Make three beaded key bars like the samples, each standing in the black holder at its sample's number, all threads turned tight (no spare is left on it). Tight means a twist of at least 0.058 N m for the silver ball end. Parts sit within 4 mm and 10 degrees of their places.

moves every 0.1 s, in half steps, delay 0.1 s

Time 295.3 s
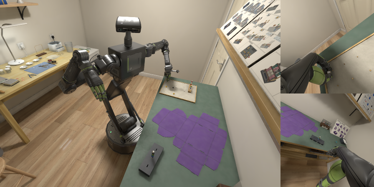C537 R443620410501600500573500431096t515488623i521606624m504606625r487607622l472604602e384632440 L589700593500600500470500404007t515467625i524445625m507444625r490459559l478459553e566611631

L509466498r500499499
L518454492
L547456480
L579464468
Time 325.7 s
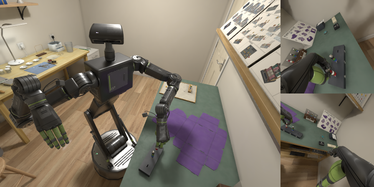C537 R420620339500600500573500432096t515488623i521606624m504606625r487607622l472604602e360632369 L535684371500600500494500600002t514461623i524443625m505444625r490457556l478458551e566625465

hold
hold
L502496502500458502500t502491497i498507498m500504498e488524487
L502494502500416502500t501497499i499502499m500501499
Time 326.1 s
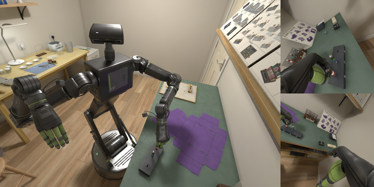C537 R420620339500600500573500432096t515488623i521606624m504606625r487607622l472604602e360632369 L535684371500600500483500599002t514461623i524443625m505444625r490457556l478458551e566627465

L500490502498394500500t500501500i500499500m500499500
L502488502498390500500t500503500i500497500m500497500e454520430
L502488502498390500500t500505500i500495500m500495500e445516424
L502488502500390498500t501506500i500495499m500494500r500500503l501502504e435518422
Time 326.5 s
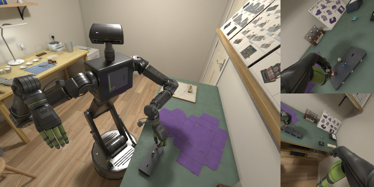C537 R420620339501600500573500432096t515488623i521606624m504606625r487607622l472604602e360632369 L535683371499600499419499559010t514465624i524439626m505441625r490457556l478458551e557632452

L499492504500390498500i500497500m501496501r500501504l500501503e429508421
L499496504500390500500i500499500r500502507l501502505e434476420
L501498504500392500500r500501504l500500503e439452425
L501496504500392498500t500501501r500500503l500500503e434452430
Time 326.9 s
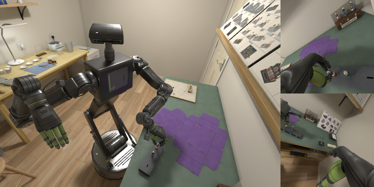C537 R420620339500600500573500432096t515488623i521606624m504606625r487607622l472604602e360632369 L535683371499600499402499482017t515469624i524436625m506437626r490459562l479460556e544629437

L501496504500392498500r500500502l500500502e428462439
L499496504500398500500e428464447
L499496504500434500500r500500502l500500501
L502496502500474500500r500500502l500500501
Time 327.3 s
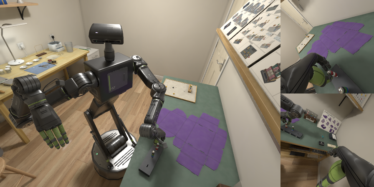C537 R420620339501600500573500432096t515488623i521606624m504606625r487607622l472604602e360632369 L534682371500600500436500423018t514470625i524436625m506437626r490459565l478460558e531622426

L501498504
L501498504500500500500r500501501
Ll501501501
hold
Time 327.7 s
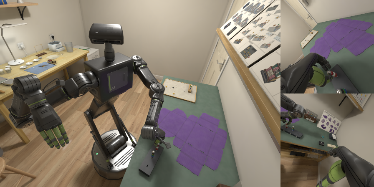C537 R420620339500600500573500432096t515488623i521606624m504606625r487607622l472604602e360632369 L535682372500600500437500423018t514470625i524436625m506437626r490460566l479461560e530622426

Lt501494500i500505500m500505500
hold
Lt500497500i500503500m500501500
Lt500493498i499503499m500503498r500500499l500499499
